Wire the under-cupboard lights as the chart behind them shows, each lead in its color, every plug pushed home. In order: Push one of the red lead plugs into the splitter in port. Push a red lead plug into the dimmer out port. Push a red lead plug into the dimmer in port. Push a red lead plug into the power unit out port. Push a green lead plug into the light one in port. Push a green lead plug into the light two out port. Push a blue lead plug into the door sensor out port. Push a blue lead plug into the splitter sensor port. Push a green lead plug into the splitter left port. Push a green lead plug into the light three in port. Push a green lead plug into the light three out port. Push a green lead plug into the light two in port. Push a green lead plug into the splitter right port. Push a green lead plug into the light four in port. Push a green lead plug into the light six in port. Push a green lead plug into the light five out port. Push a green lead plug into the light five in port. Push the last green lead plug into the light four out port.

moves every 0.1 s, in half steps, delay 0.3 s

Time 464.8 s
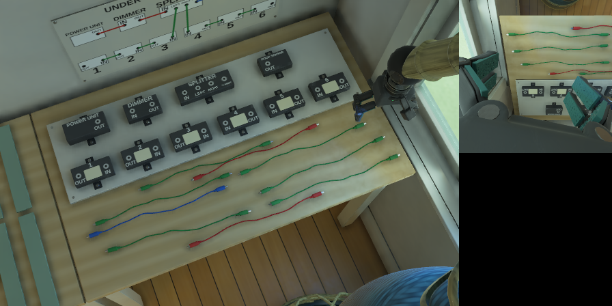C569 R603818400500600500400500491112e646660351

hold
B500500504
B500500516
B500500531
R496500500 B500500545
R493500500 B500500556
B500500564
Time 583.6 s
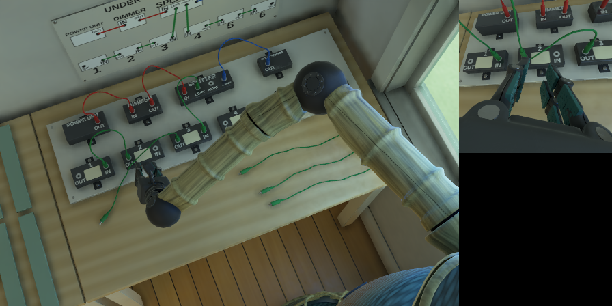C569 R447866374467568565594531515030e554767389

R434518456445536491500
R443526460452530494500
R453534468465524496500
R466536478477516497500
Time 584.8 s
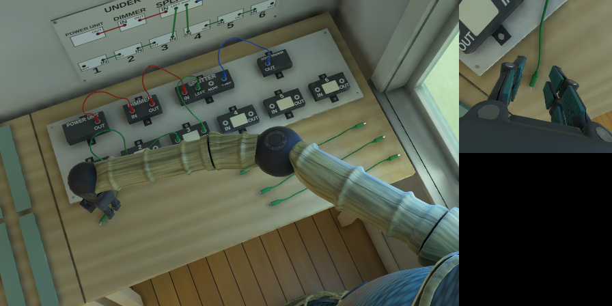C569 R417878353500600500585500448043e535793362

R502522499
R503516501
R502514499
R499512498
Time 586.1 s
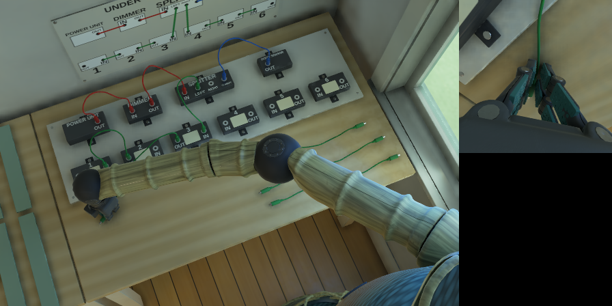C569 R418887353499600501585501447011e534797360

R536444537540474501500
R542450542552468501500
R544460546558464503500
R543468549560464503500
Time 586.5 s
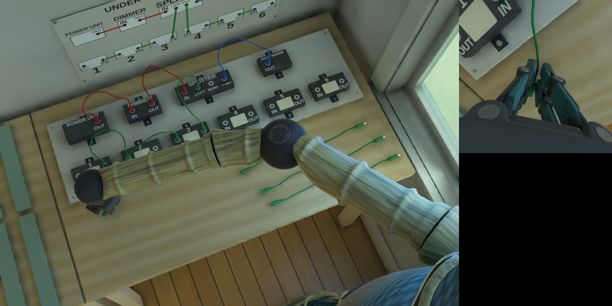C569 R420879355498599510587507451011e537791366

R545474548562464502500
R545478548562464502500
R542480547562464502500
R542484547561464505500
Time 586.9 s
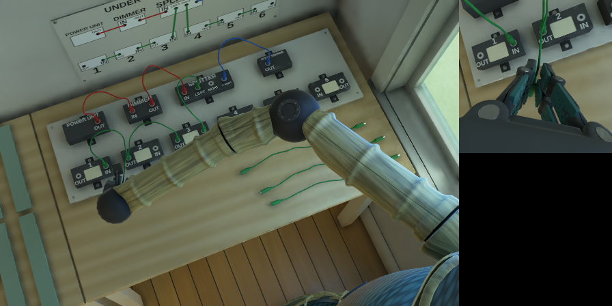C569 R431869366485584553596526487011e542774376

R543488549561464505500
R544490550563464504500e515494514
R542492550562464502500e520512518
R540500551559466504500e514512512
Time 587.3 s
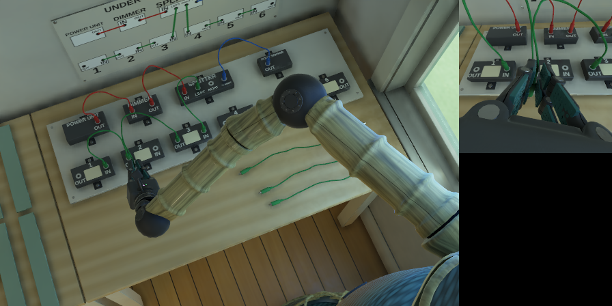C569 R441865377463551578593526526011e543762379

R537506550552470506500
R528514546540476504500e513528511
R517520544529484501500e525540518
R509526534514492501500e520542514
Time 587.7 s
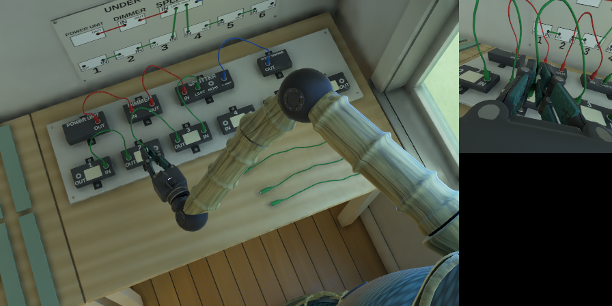C569 R450864388441514580581510558011e546762382

R500524523e507530503
R496516509
R497502502500500500500
hold
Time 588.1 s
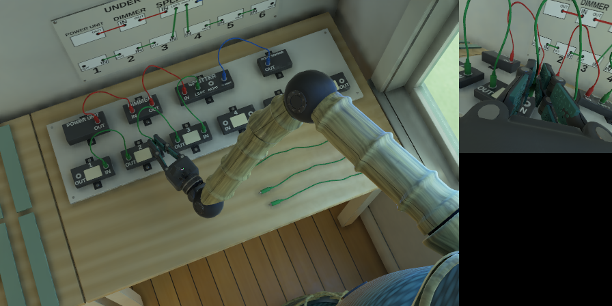C569 R453869397433499574574500567011e550768385

hold
R502508499
R501516497
R501518497
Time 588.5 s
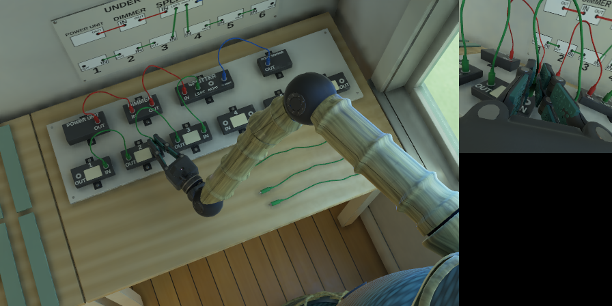C569 R453870397433499574574500567011e550770385

R500518500
R501522502
R501526502
R501524502
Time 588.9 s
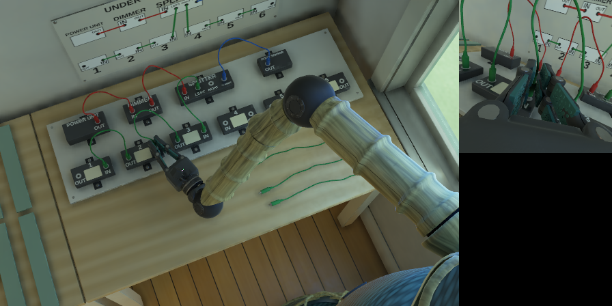C569 R453872397433499574574500567011e550773384

R500518500
R500510500
R501502502
R503500501
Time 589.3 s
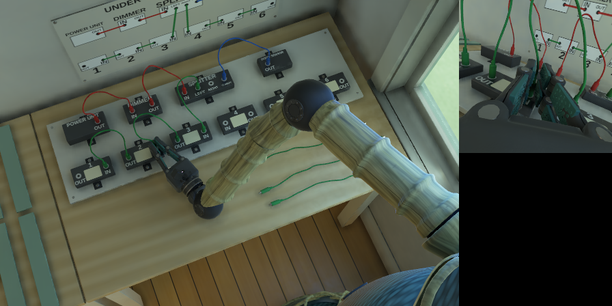C569 R452874397433497574574500567011e550776384

hold
R502500499
hold
R502500499499500498513
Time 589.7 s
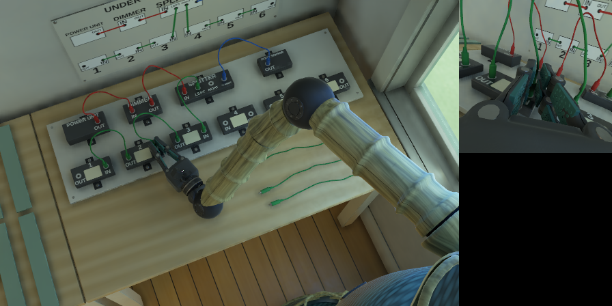C569 R452874397433499574574500567011e550775384

hold
hold
hold
R500500500
R502500499
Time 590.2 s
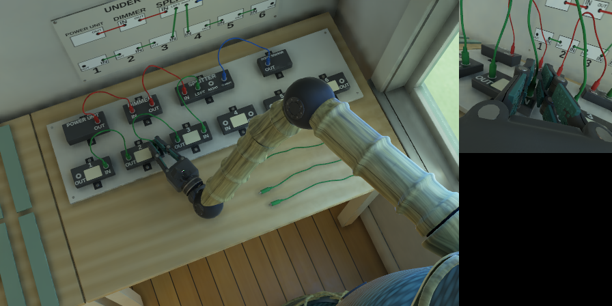C569 R453874397433499574574500567024e550775384

R502500496
R508500490
R514498485
R522490487e503486505
R534480494502500499500e505472509
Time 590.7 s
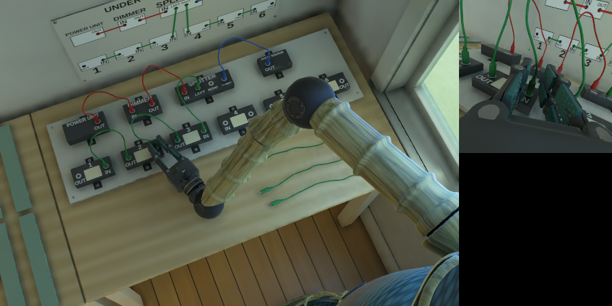C569 R453874397433499574574500567024e550775384

R567478495502498487500
R599478494500496472500
R619480501498496462500
R623484507498494454500e540394527
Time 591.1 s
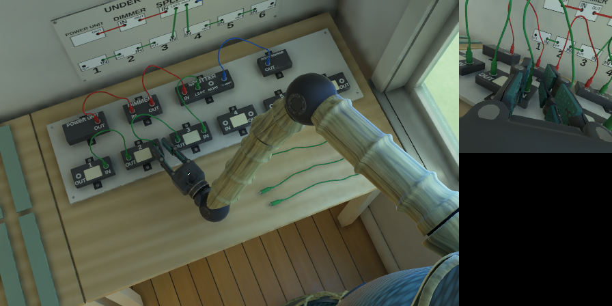C569 R458872394433499574574499567024e551771386

R624490512496492451500e536388518
R624492516494494448500e545390517
R626494520491494447500e546392510
R626496522488492449500e543390502
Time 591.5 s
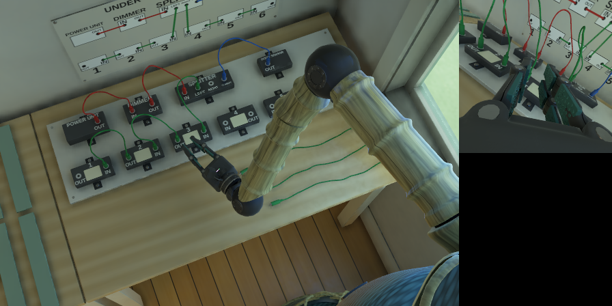C569 R483868394432518571568480570024e560752393

R624498523485490448500e545392497
R624498523482488450504e543394490
R624500523480486451500e540400485
R625500525478484452505e541408482
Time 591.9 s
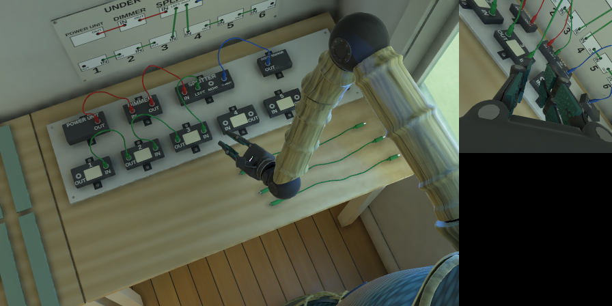C569 R510867398440547565552461576024e570728396

R626502527477480453500e541418482
R626504527475478454505e539430483
R626504527473474455500e541444487
R623506526473472458503e541456494
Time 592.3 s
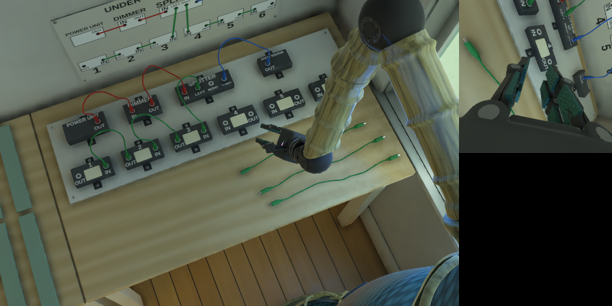C569 R538867404456573552528457586032e580708394

R624508528473470458500
R623512526472466461500
R616516526474466464500
R609522526479468468500
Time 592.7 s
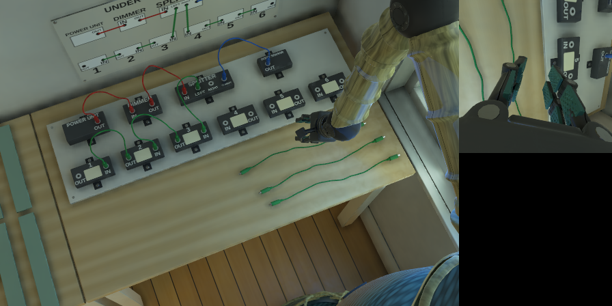C569 R562868408472590532502467594040e590696392

R591526523485472474500
R569530517489478481500
R544532511493488488500
R522530505
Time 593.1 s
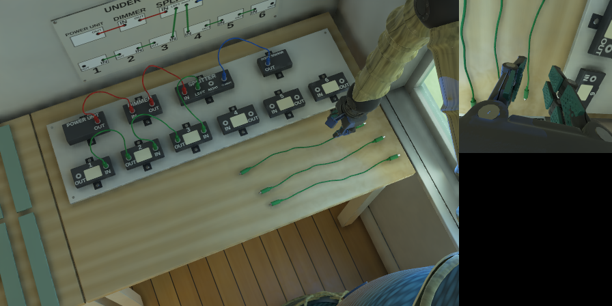C569 R590871415495600508469491595041e600696396

R510518501
R503504501
hold
hold
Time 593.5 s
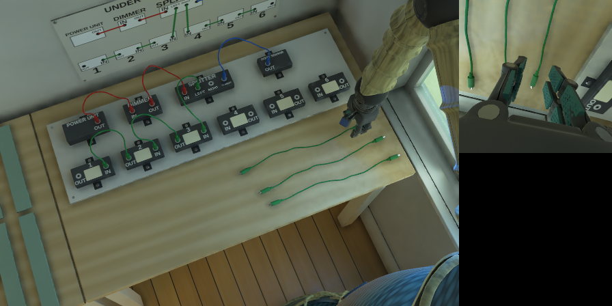C569 R601878417503600502459500591041e602702400

R499516505501500497480
R497530511502502496500
R496530509502502496500
R498520504
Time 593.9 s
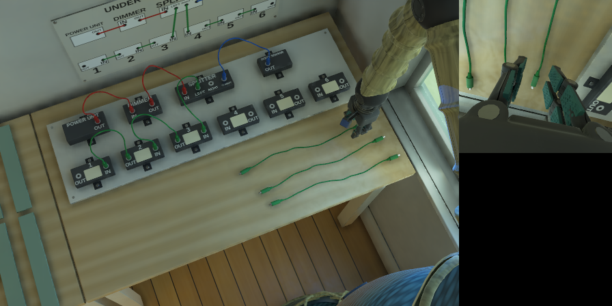C569 R601879417503600502459500591041e601703400

R500514500
R500512500
R500512500
R500508500500500500480
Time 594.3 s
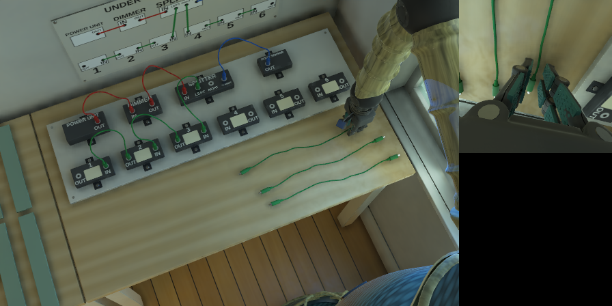C569 R601885419506600503460500592021e596709401

hold
R501502497
hold
hold
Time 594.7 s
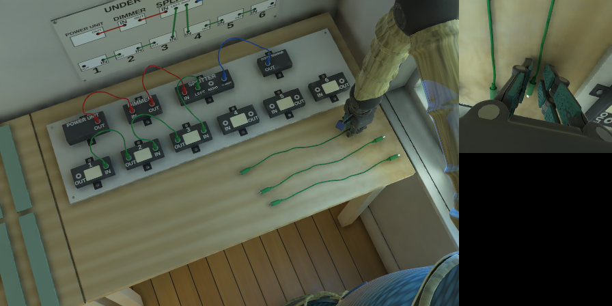C569 R601887420506600503460500592021e596711402

hold
R496474500
R489446504501502502500
R465424516507512503500
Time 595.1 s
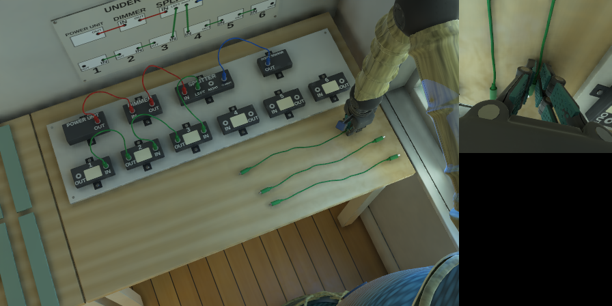C569 R601887419506600503460499592011e596711402

R440420529513524506500
R417438541524536509500
R404466546533544513500
R401482541540548516500e371506437
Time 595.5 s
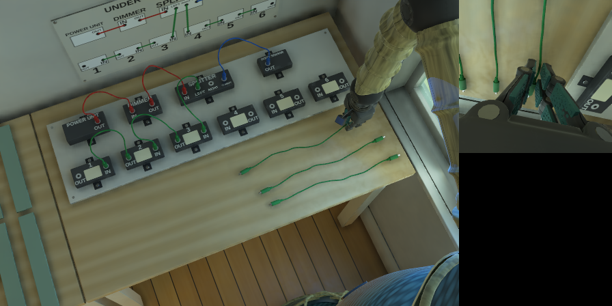C569 R597877421504600505464497593011e596702398

R402488531545548520500e357520425
R401488518550544526500e358532420
R400488509553538529500e372540423
R401488502552532536500e423538458
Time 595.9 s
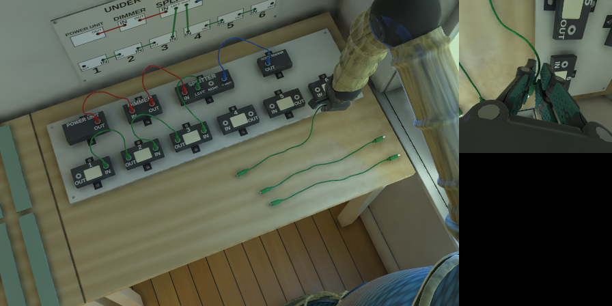C569 R581868429501597523491477597011e576696386

R401488494551526542500e481534504
R407486488546518549500
R406484484543510556500
R403484482537504562500e510562540
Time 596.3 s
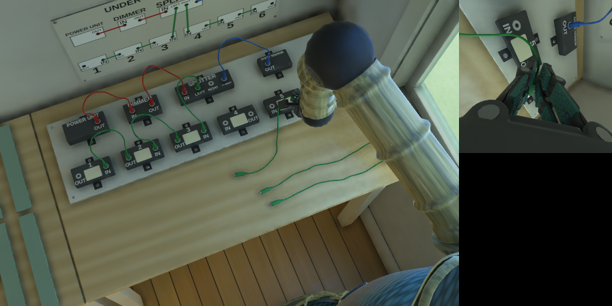C569 R559865433495582556528447580011e552703371

R400486481530500566500e507568538
R400488485522496568500e519572547
R401490494516492570500e561586578
R400492511511492568500e599598599
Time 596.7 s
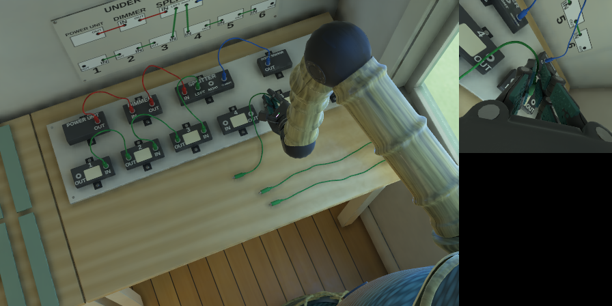C569 R535861430475551582562444554011e553713378

R404496534506494564500e615614599
R417506564503494552500e610614581
R436518583502494538500e568600548
R454530579502494522500e548588529
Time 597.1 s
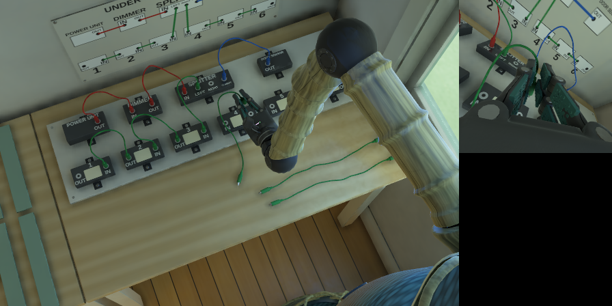C569 R513859428454522586583475550011e564730393

R465538563e535572519
R477536544
R486528527500498500500
R491516512
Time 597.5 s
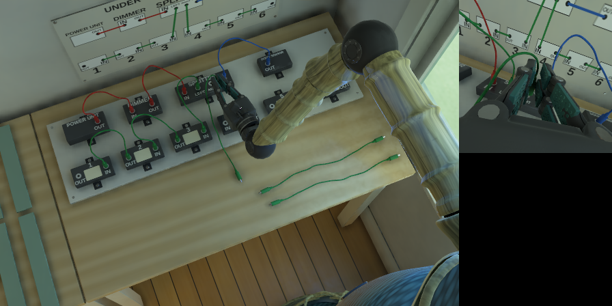C569 R497862444448507585585499552011e581752405

R498506504
hold
hold
R499502498
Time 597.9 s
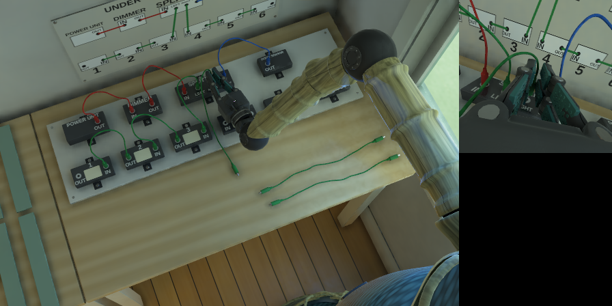C569 R493868451447506585585500553011e582760405

R498504497
R499508498
R500514500
R500518500
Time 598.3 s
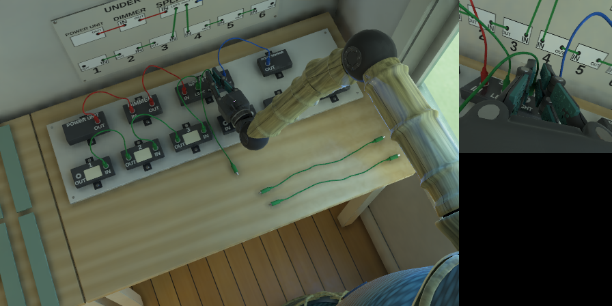C569 R493868451447506584585500553011e582760405

R501518497
R502520499
R500524500
R500526500
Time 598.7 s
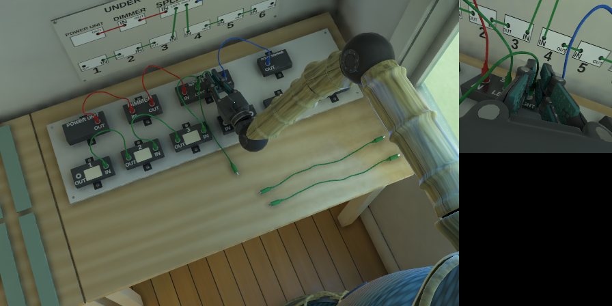C569 R493870451447506584585500553011e581763405

hold
R500510500
R500502500
hold
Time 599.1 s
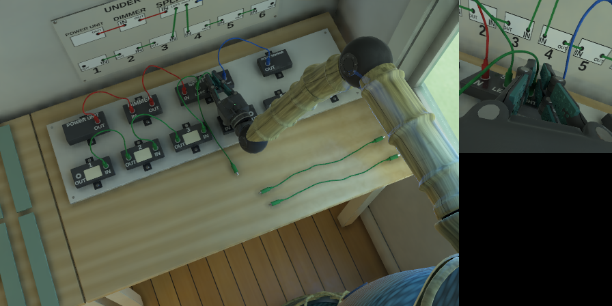C569 R493872451447505585585500553011e581765404

R502500499
hold
hold
R502502499500500500513
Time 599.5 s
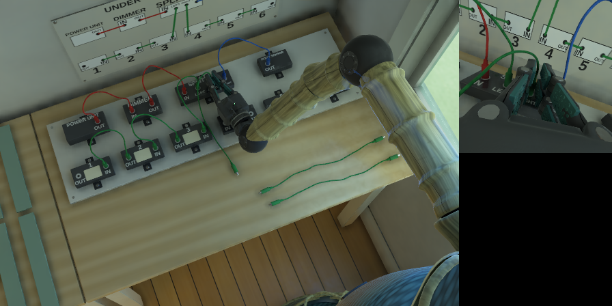C569 R493872451447506585585500553011e581764405

hold
hold
hold
R499498498
R501498497
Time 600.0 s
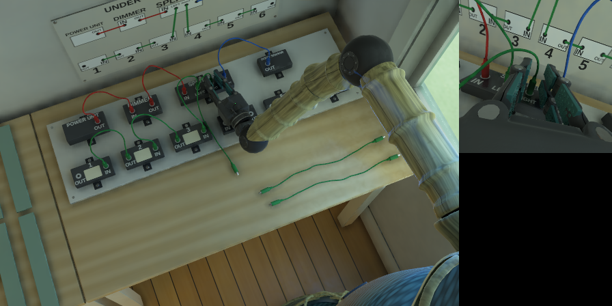C569 R493873451447506584585500553024e581765405

R505500492
R510500485e500494500
R511492479e497484499
R510482478e501480502
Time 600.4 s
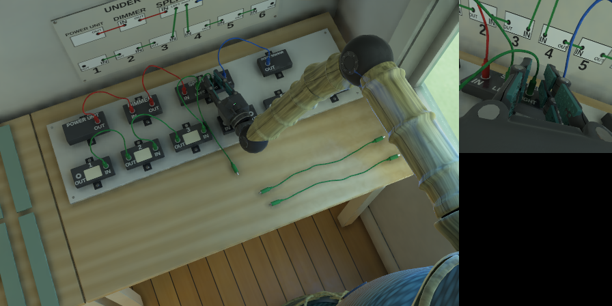C569 R493872450447506584585500553024e581764405

R516470460497504495500e510462505
R529464429489508486500
R534464409477516474500e504418500
R529472405466524462500e492408491
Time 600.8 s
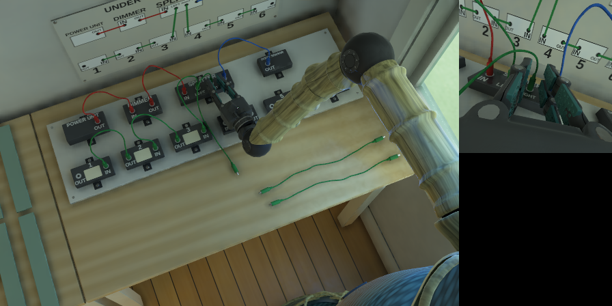C569 R495871447447506584585500553024e581762405

R520482409456528459500e490414487
R514494415447528459500e496430489
R511500421441526463505e505442492
R508506425435522469500
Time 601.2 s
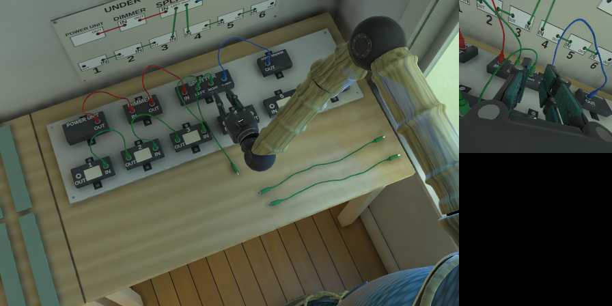C569 R502864429460529587589491544024e582745405

R505512427429514475510
R500514430426506482500
R499520436426498489504
R498528443428492492500
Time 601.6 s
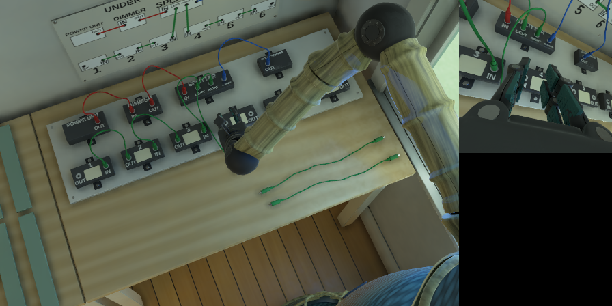C569 R506864412488570571593482533029e584733404

R497534453439490495500
R494540464451490497500
R496542474468492498500
R498538485486496499500
